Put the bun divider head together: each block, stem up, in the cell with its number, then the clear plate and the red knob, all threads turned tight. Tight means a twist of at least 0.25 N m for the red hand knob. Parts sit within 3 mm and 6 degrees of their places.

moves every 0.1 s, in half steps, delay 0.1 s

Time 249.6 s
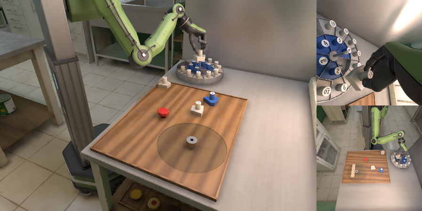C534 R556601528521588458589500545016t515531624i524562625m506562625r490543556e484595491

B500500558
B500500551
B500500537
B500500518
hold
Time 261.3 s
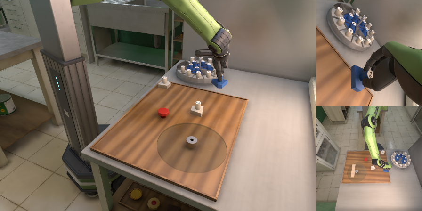C534 R573610471525597498530494595016t515532624i524562625m506563625r490542556e502519456

R542496546511536491500
R540498546512536490500
R536498544512534490500
R533500543513534491500
R529498541512534492500
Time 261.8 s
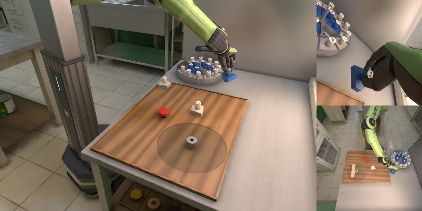C534 R584610483532595499558481579016t515532624i524562625m506563625r490542556e500524455

R525498538511536491500
R521498536511536491500
R516500532512536492500
R514500529510536493500
R511498528508536495500
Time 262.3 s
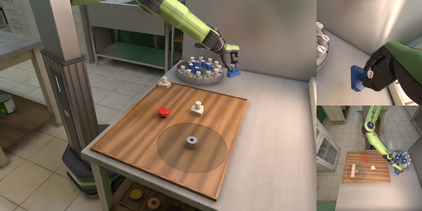C534 R590609493538593498579469553016t515532624i524562625m506563625r490542556e497533456

R506498527509536496500
R504498524511536498500
R500498522509536499500
R496498519507536500500
R490498518507538500500
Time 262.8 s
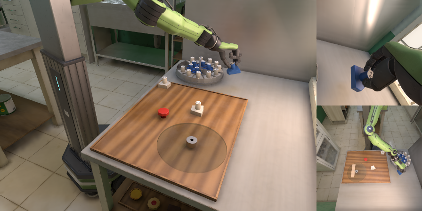C534 R591609499538592492591464521016t515532624i524562625m506563625r490542556e494544459

R487498516507538503500
R483496514507536503500
R482496512508536504500
R479494509508536504500
R477494508506538506500
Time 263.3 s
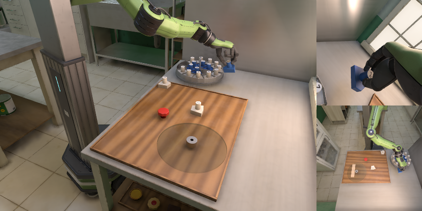C534 R586609502531594487593467487016t515532624i524562625m506563625r490542556e493553465

R474492508506538506500
R473492506506536506500
R471490503506536506500
R469488501506538506500
R469486501505538504500t503515495i498491497r500501499
